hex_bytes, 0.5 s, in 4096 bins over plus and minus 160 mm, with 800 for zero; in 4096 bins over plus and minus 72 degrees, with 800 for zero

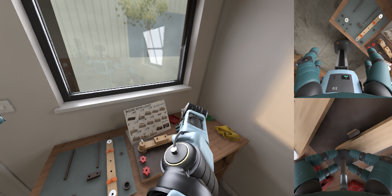R 307 648 613, 0 100 0, -98 0 20, 21, tips 19 -18 110, 19 20 110, -19 19 109, -19 -19 109. L -343 120 104, 0 100 0, 46 0 89, 112, tips 19 66 131, 19 -66 131, -19 -66 131, -19 66 131. Base. Camera 1523, 0 44 90, 100 0 0

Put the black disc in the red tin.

8048017FD800800800F0B7F88047EC8007D27D38007DB7D38008377D6800800800800800800000800800800800800800800800800800800800800800800
